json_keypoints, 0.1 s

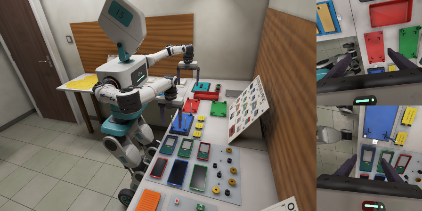R 375 -137 920, 0 -8 -100, 100 1 0, 86. L 376 310 979, 0 0 -100, 100 0 0, 128. Base. Camera 632 -896 1516, -34 80 -50, 93 35 -9
{"right": {"points": [375.0, -126.9, 1040.0, 322.0, -136.9, 920.3, 428.4, -136.3, 920.4]}, "left": {"points": [376.1, 310.4, 1099.4, 450.0, 310.0, 979.4, 302.0, 310.2, 979.5]}, "base": [0.0, 0.0, 0.000]}

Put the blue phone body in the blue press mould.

{"right": {"points": [370.2, -164.8, 1007.4, 317.3, -168.5, 887.3, 423.7, -167.9, 887.5]}, "left": {"points": [376.1, 310.3, 1099.2, 450.0, 310.1, 979.1, 302.0, 310.3, 979.2]}, "base": [0.1, 0.1, 0.000]}
